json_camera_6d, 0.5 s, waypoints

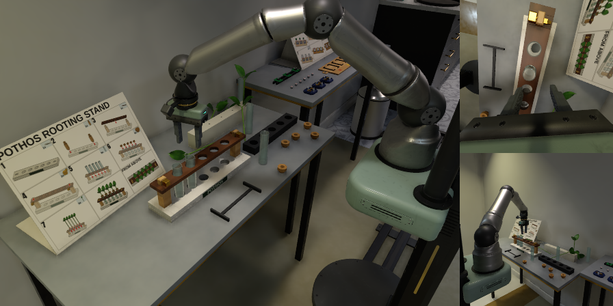R -122 -37 1055, 0 82 58, -93 -21 30, 52. Camera 1523, 0 -82 -57
{"arm": {"position": [-0.122, -0.037, 1.055], "rotation": [-0.372, 0.534, -0.759, -0.928, -0.214, 0.304], "gripper": 0.052}}

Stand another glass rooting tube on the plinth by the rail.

{"arm": {"position": [-0.102, -0.211, 1.143], "rotation": [-0.236, 0.611, -0.756, -0.972, -0.134, 0.195], "gripper": 0.052}}
